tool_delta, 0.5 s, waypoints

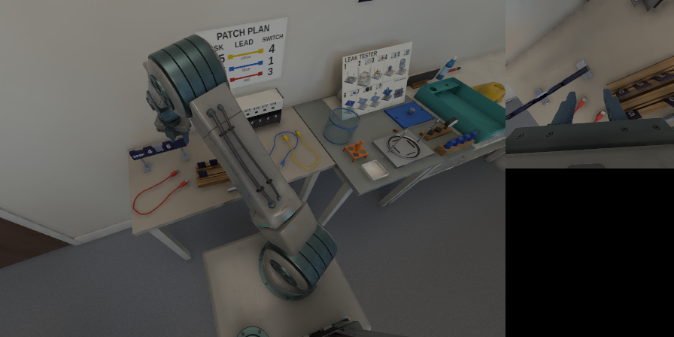R -289 613 562, -8 98 16, 99 9 -9, 44. Base. Camera 766, 0 82 57, 100 0 0

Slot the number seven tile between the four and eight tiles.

R499567497491491580500 B501500500
